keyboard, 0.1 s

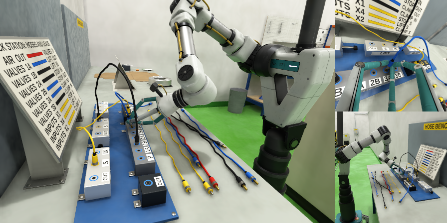R -121 278 634, -80 52 30, 36 1 93, 6, tips 0 -14 198, 4 7 196, -4 6 196. Base. Camera 354, 2 35 94, 100 -6 0

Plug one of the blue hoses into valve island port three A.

> f1 z20
